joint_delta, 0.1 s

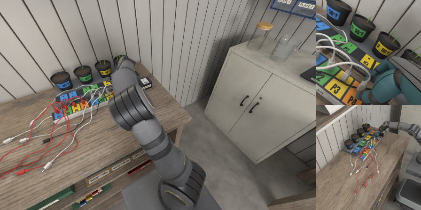R joints -29 35 -46 86 61 43 -36, 614 31 64, 0 24 -97, 100 1 0, 13, tips 12 21 105, 12 56 106, 5 37 58. Torso joints 481. Base. Head -30 49. Camera 8 119 571, 57 -34 -75, -51 -86 0

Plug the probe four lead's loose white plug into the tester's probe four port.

R476472480505467513530502t500499499i500502500m500500502 B500500500
